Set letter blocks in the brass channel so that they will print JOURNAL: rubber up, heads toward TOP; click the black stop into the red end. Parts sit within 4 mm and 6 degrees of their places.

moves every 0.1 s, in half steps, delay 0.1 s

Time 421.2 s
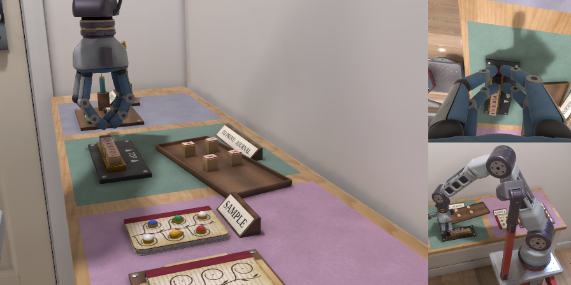C518 R451561466500600500581500559014t518483646i518514647m482515646r482485646e434436397

R513500503500390500500t500497500i500506500m500505500r500495500
R511500504500388500500i500501500r500499500
R509500505498386501500
R505498506498386501500m500499500r500501500
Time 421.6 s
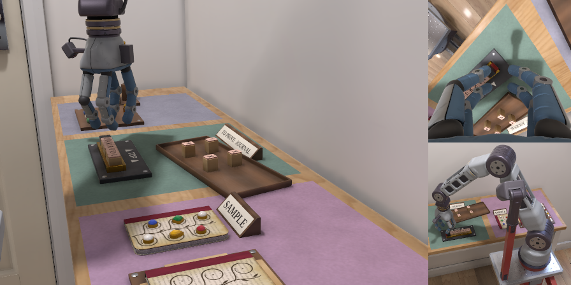C518 R454561466501600500518500598029t518478646i518523647m482523647r482477647e435436397

R501500507500386500500t500501500
R497500505501386502500
R495502504498386501500i500499500m500499500r500501500
R494500502498386501500
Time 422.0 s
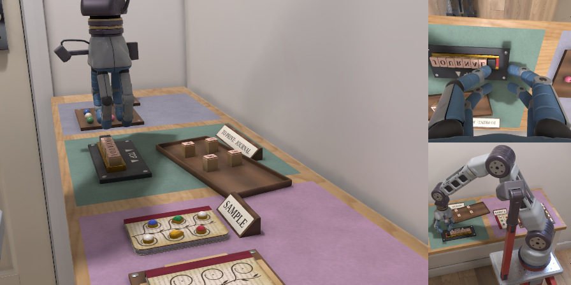C518 R454561467500600500443500582027t518479646i518522647m482522647r482478647e435436398

R490500500500386500500
R487500497501388502500
R486502496500390500500
R488504492500402500500
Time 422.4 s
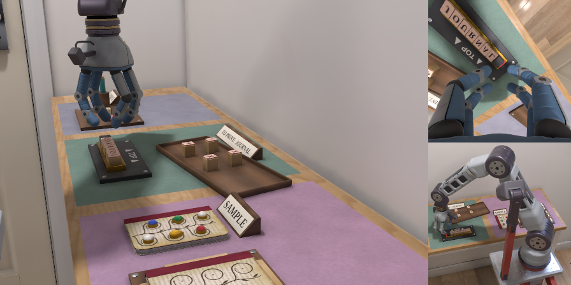C518 R452561467500600500402500519026t518479646i518521647m482521647r482479647e434436398

R490506490500418500500
R495506494500448500500
R496506498500474500500
hold
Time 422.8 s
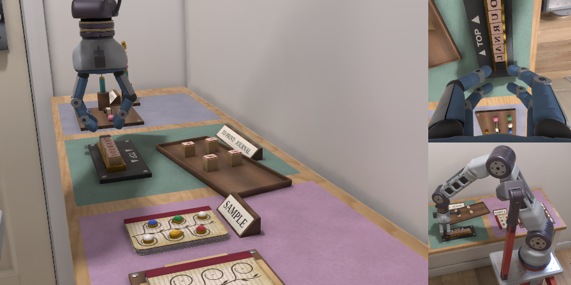C518 R450562466501600501404501470026t518479646i518521647m482521647r482479647e434436398

hold
R500500500500500500500
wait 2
R499510498498498501500
R499520498
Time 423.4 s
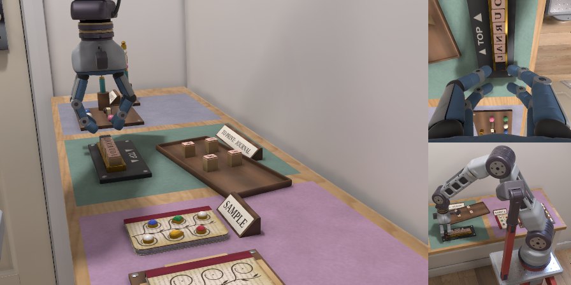C518 R450562466500600501405501468026t518479646i518521647m482521647r482479647e434436398

R499526498498498501500
R499522498
R500516500
hold
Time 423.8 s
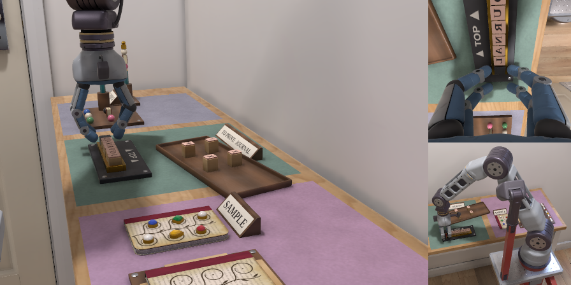C518 R450567466500600500406500467026t518479646i518521647m482521647r482479647e434438401

hold
hold
Rt500503500i500496500m500497500r500504500
Rt500504500i500494500m500495500r500505500
Rt500504500m500495500r500505500
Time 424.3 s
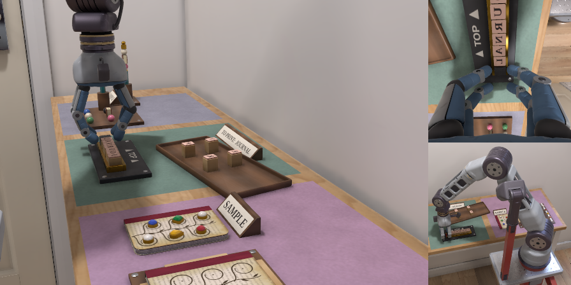C518 R450567466500600500406500467023t518480646i518520647m482520647r482480647e434438401

Rt500504500i500494500m500495500r500505500
Rt500504500i500499499m500495500r500505500
Rt500499500m500495500r500505500
Rt500499500m500495500r500505500
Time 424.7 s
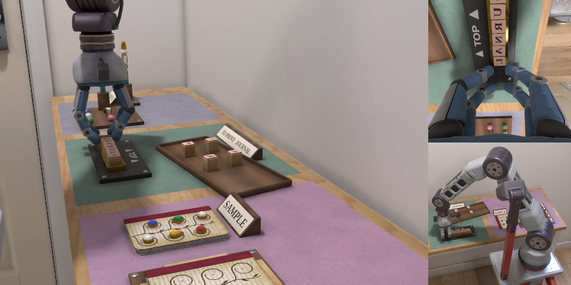C518 R450567466500600500406500467018t518484647i518518647m482513647r482487647e434438401

Rm500495500r500505500
Rm500495500r500505500
Rm500495500r500505500
Rt500501500m500497500r500503500
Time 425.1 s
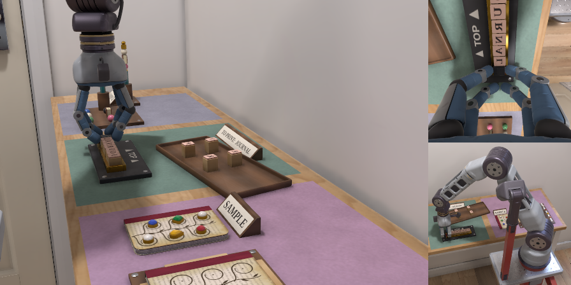C518 R450567466500600500406500467019t518482647i518517646m482508647r482492647e434438401

Rt500515494i500479491m500481489r500520489
Rt500529485i500461477m500464473r500537473
Rt500537476i500452463m500455458r500545458
Rm500456460
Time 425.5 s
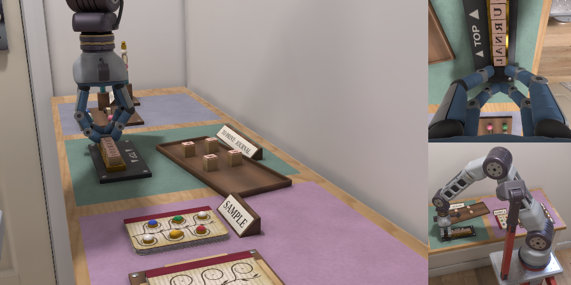C518 R450567466500600500406500467013t518485646i518515645m482505645r482495645e434438401

Ri500452463m500456461r500544460
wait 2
R500502500
R500506500
R499510498
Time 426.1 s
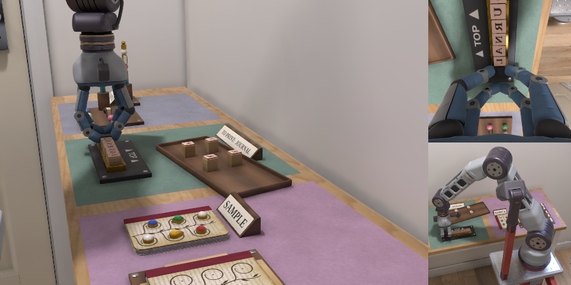C518 R450568466500600500406500467013t518486645i518515645m482504644r482496645e434438401

R499512498
R499514498
R500518497
R500522497
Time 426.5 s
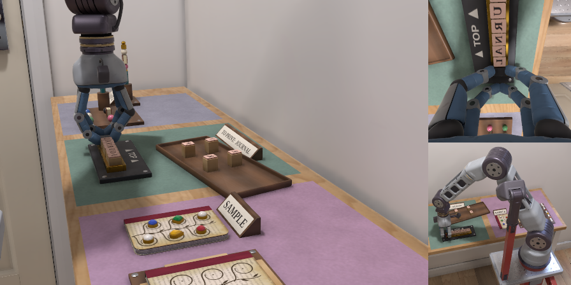C518 R450568466500600500406500467012t518487645i518515645m482504644r482496645e434438401

R500526497
R499530496
R499532496
R499536496
R499538496i500452465
R499540496
